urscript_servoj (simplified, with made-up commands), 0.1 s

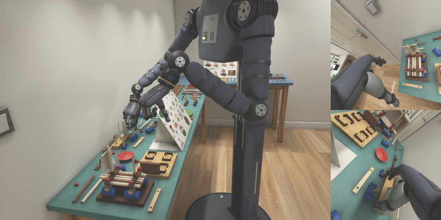R joints 10 54 -42 80 89 -31 -66, 448 -345 104, 11 -8 -99, 57 83 -1, 70, tips 15 5 125, 24 89 126, 6 89 125, -10 41 66, -22 39 60. L joints 6 14 -9 127 7 -94 16, 466 204 328, 0 0 -100, -100 0 0, 96, tips 15 12 123, 24 -105 124, 6 -106 125, -10 -40 66, -22 -39 60. Torso joints 920. Base. Camera 637 893 620, -29 -90 -33, -94 33 -7
right: servoj([0.1821, 0.9460, -0.7365, 1.4042, 1.5500, -0.5437, -1.1538])
right: rq_move(69)
right: set_thumb([0.015, 0.005, 0.125])
right: set_index([0.024, 0.089, 0.126])
right: set_middle([0.006, 0.089, 0.125])
right: set_ring([-0.010, 0.041, 0.066])
right: set_little([-0.022, 0.039, 0.060])
left: servoj([0.1017, 0.2450, -0.1650, 2.2157, 0.1202, -1.6344, 0.2771])
left: rq_move(0)
left: set_thumb([0.015, 0.012, 0.123])
left: set_index([0.024, -0.105, 0.124])
left: set_middle([0.006, -0.106, 0.125])
left: set_ring([-0.010, -0.040, 0.066])
left: set_little([-0.022, -0.039, 0.060])
set_torso([0.920])
set_base([0.000, 0.000, 0.0000])

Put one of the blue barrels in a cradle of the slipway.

right: servoj([0.1794, 0.9253, -0.7252, 1.3660, 1.5973, -0.5571, -1.2569])
right: rq_move(68)
right: set_thumb([0.015, 0.004, 0.125])
right: set_index([0.024, 0.090, 0.126])
right: set_middle([0.006, 0.090, 0.125])
right: set_little([-0.021, 0.039, 0.060])
left: set_middle([0.005, -0.106, 0.125])
left: set_ring([-0.010, -0.040, 0.067])
left: set_little([-0.021, -0.039, 0.060])
set_base([0.000, 0.000, 0.0006])
